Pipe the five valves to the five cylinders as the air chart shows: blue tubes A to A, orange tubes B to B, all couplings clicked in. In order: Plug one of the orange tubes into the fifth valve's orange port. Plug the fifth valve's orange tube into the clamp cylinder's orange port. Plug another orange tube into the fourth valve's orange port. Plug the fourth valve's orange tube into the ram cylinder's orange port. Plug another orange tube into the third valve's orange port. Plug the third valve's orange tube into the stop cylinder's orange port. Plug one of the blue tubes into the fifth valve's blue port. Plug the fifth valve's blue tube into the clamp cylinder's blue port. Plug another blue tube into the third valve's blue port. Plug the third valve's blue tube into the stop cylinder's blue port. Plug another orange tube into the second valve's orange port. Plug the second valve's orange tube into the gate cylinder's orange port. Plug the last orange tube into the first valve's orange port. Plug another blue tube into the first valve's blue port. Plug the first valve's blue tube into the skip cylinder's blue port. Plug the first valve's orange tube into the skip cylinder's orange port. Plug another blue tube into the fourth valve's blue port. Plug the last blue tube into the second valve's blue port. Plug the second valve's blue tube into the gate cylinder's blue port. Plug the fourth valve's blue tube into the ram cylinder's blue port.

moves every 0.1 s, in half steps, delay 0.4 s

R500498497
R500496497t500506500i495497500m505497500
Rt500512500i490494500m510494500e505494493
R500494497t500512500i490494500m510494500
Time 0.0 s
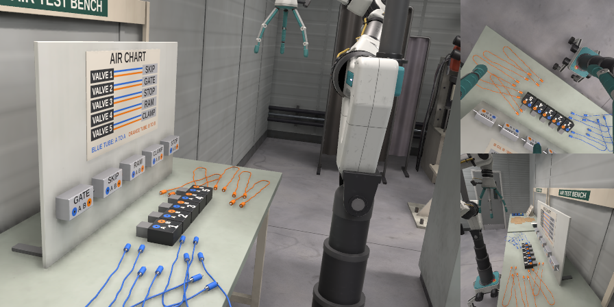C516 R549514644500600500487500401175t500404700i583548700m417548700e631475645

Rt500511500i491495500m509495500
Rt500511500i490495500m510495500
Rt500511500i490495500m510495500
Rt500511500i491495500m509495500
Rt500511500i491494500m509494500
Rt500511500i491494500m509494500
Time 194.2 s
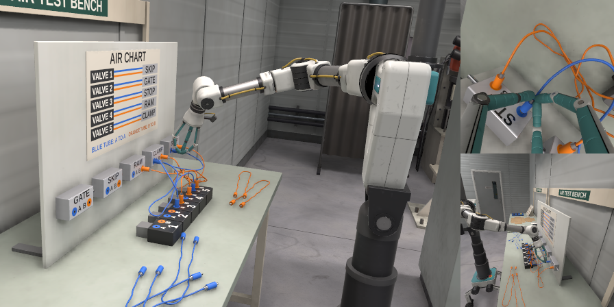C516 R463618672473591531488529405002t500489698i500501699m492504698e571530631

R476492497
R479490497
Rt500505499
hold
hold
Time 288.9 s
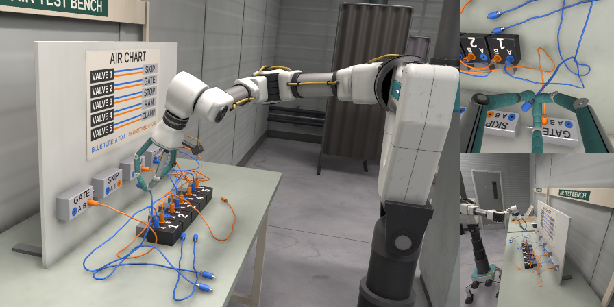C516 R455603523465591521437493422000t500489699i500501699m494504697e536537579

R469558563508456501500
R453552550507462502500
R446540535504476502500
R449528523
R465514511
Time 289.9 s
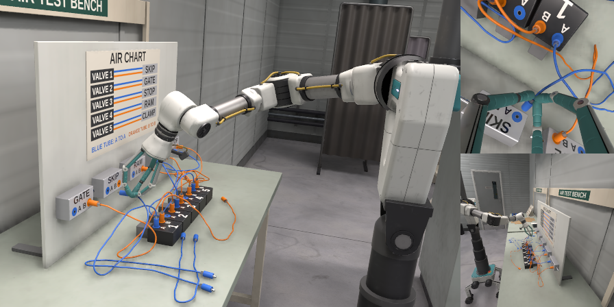C516 R441618546457590510481502402000t500489699i500501699m494503697e548541590

R492498499501498502500
R483498504501496502500
R474498506503496503500
R471498506503496503500
R475498505
R480496501
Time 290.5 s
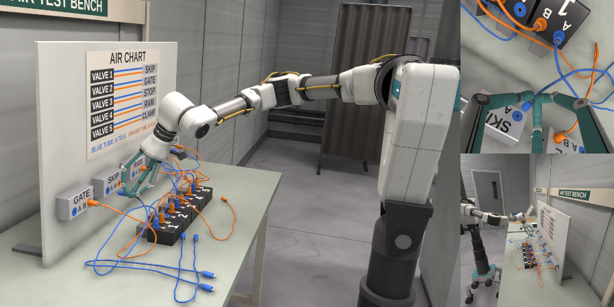C516 R440618546457590510481502402000t500489699i500501699m494503697e547541590

R483496501
R486496502
R490498501
hold
hold
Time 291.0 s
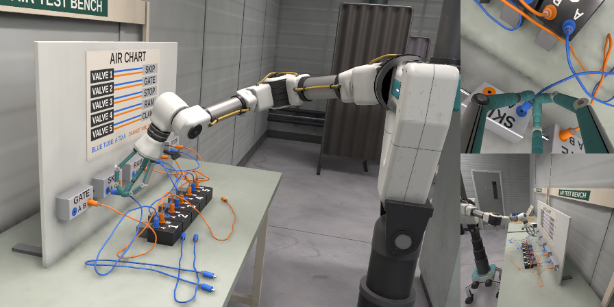C516 R435618548455589510483502402000t500489699i500501699m494503697e545541588

hold
R492494499
R484492503e493494495
R480492504e488490492
R477492504
R480492504
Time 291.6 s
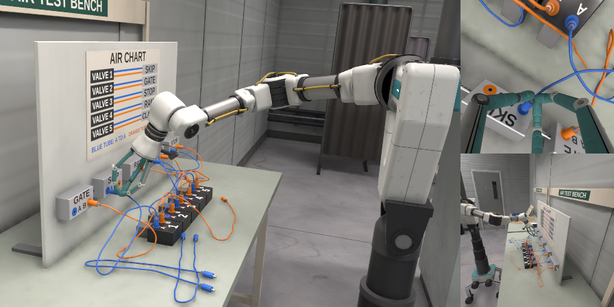C516 R433619548455589510483502402000t500489699i500501699m494504697e544541587

hold
hold
hold
hold
R499498498
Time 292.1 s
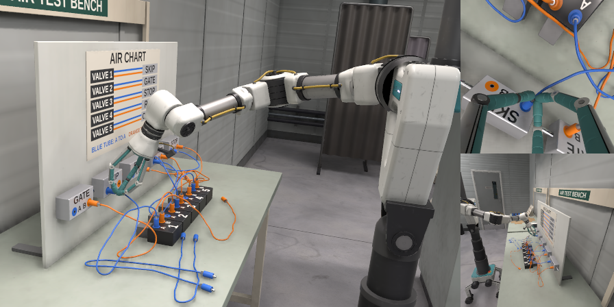C516 R431618548456589510483502402001t500489698i502502699m495504697e542540585

R504498499
R509498498
R510498497
hold
hold
hold
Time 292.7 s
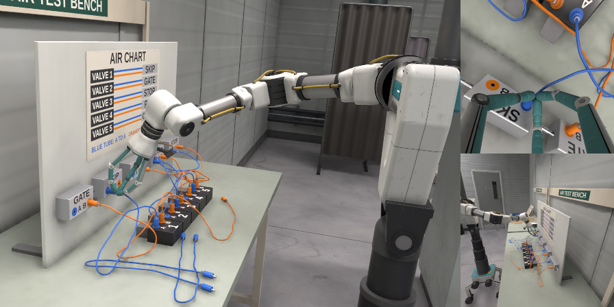C516 R431618549455589510483502402002t500489698i504502700m495503697e542540585

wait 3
R505496496t500504499
hold
hold
Rt500505499i489493495m506498499
Rt500506498i488493494m507497498
Rt500508497i487492493m509496497
Rt500509497i485491492m510495496
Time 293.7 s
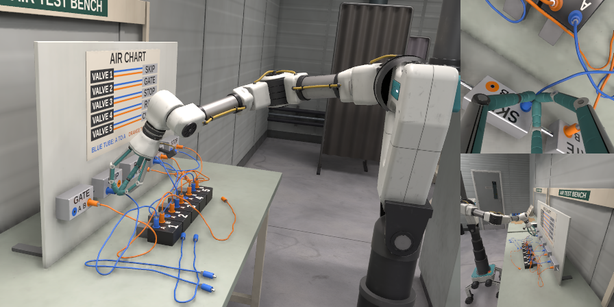C516 R432618548455589510483502402000t500490698i502501700m493503697e543540586

hold
Rt500504499i492495495m506498498
Rt500496501i505502499m497503501
Rt500490502i514508500m491507502
Rt500489501i516508500m491507502
Ri514507501
R502498499t500498500i505502500
Rm499500500
Ri499499500
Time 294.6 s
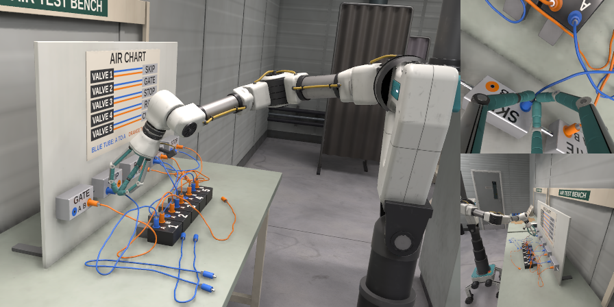C516 R432618548455589510483502402008t500487699i505504699m490505698e543540586

hold
R503494497
R507482496
R516464497
R530444501
R543428508
R561418522497504500500
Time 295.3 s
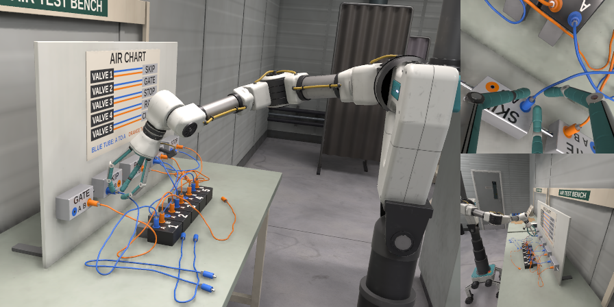C516 R432618548455589510483502402026t500480699i517509699m484509699e543540586

R575412536496510498500
R591420554493518498500
R598430569493524498500e586464564
R603444583492528497500
R605460589492530497500
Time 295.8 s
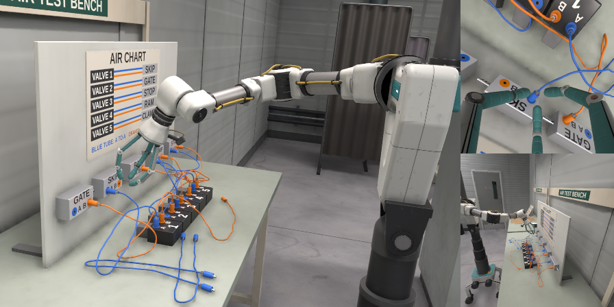C516 R439606550455589510482502402026t500480699i517509699m484510699e548536591

R605472595492530497500
R603484599493530495500
R603494602493530495500
R601502603492530497500
R599510604492530497500
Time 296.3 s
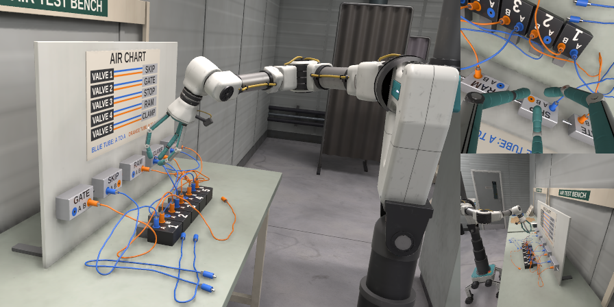C516 R458595566458590512466497406026t500480699i517509699m484510699e564529604

R595518605493530498500
R594528604493528498500
R590536605493528498500
R587544605492530497500
R584552605492530497500
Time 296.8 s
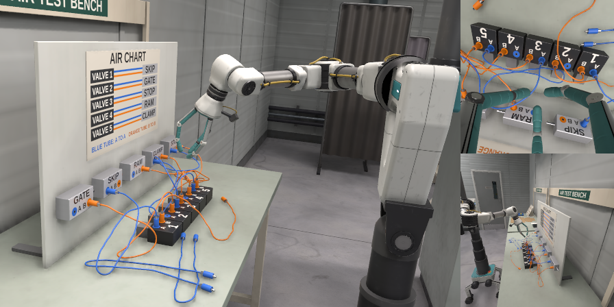C516 R478595587462591515448493415026t500480699i517509699m484510699e586528612

R580560603492530497500
R576570601493530498500
R570580595493530498500
R565588589493530498500
R552594574493530498500
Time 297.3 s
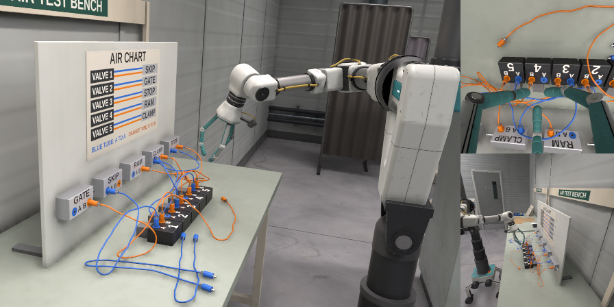C516 R495603608467593517432489428026t500480699i517509699m484510699e606528615

R541596560493528498500
R528590539493526498500
R517578523496520498500e480510501
R508552509497514500500
hold
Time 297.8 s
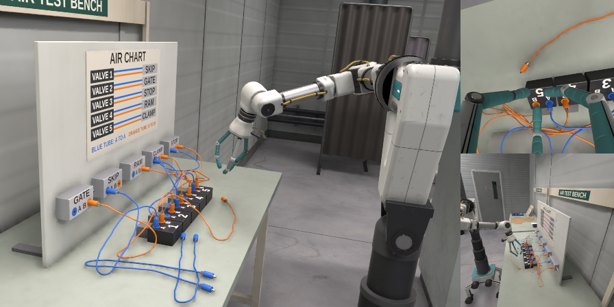C516 R508620626472594518418487444026t500480699i517509699m484509699e617528615

hold
hold
hold
hold
hold
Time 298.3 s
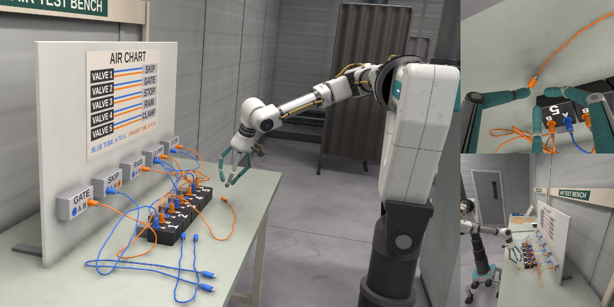C516 R510633630475595518412486454026t500480699i517509699m484509699e614530615

hold
R500496497
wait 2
R500514497
R500534497502500499500
R500552497
R500558497
R500560497
R502558496500498500500
R502552496
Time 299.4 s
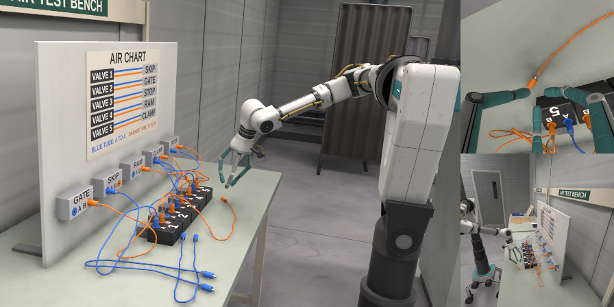C516 R510635630475595519412486454026t500480699i517509699m484509699e613531615

R503540497
R502524496
hold
hold
hold
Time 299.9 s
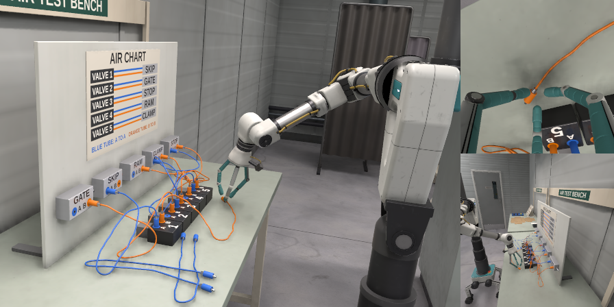C516 R510647630476595519413487453026t500480699i517509699m484509699e609535615

hold
R500500497t500505500i496498500m504498500
hold
R500502497t500505500i496498500m504498500
Rt500505500i496498500m504498500
Rt500505500i496498500m504498500
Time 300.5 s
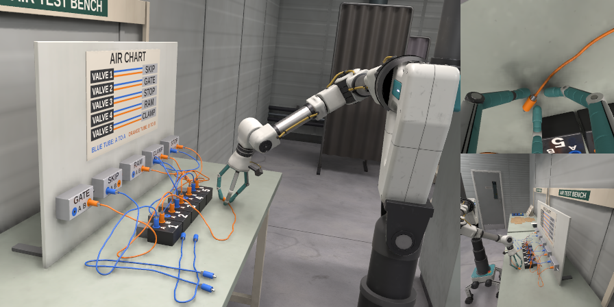C516 R510650630476595519413487453026t500480699i517509699m484509699e608536615

R502500499t500505500i496498500m504497500
Rt500499500i496498500m499499500
Ri496497500
Ri496497500
R503500497i496497500
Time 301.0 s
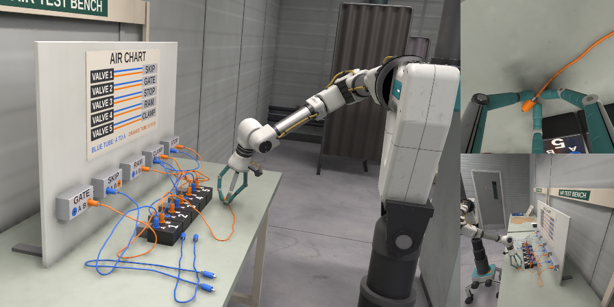C516 R510651630476595519413487453013t500488700i511506699m489508700e608536615

Ri495497500
Ri495496500
R503494497i494496499
R503488497i494496499
R503478497t500505498i493495496m507496497
